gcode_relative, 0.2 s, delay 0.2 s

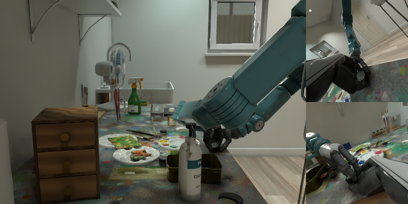R 444 67 772, -27 85 -45, 95 30 0, 15, tips 15 24 124, 15 65 125, 7 43 70. L 448 77 788, 8 -37 -93, 1 93 -37, 26, tips 19 -24 124, 27 -68 125, 8 -63 124. Camera -105 931 1122, 71 -69 -17, -70 -72 0

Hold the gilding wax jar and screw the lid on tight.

T1 G91 G1 X0.0 Y0.0 Z0.0 A0.0 B0.0 C0.0 S0.5
T1 M100 (middle) 0.1 0.1 -1.8
T2 G91 G1 X-0.6 Y-1.5 Z0.6 A1.5 B-3.7 C-8.7 S11.5
T2 M100 (middle) -0.1 1.8 -0.7
